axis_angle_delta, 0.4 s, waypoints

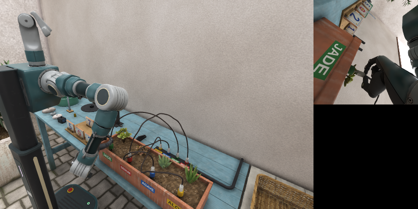R 140 -395 183, 95 -31 4, 30 94 17, 0, tips 17 37 107, 22 53 109, 7 45 63, -10 43 56, -22 42 51. Base. Camera -376 -915 690, 82 42 -40, 48 -88 6

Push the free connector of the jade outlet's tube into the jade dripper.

position: 0.0 0.0 -0.8; gripper: 0.1; thumb: 0.2 0.9 -0.5; index: -0.1 -0.9 -0.5; middle: 0.0 0.0 -0.1; ring: 0.0 0.0 0.0; little: 0.0 0.0 0.0
base: 0.0 -0.1 0.0
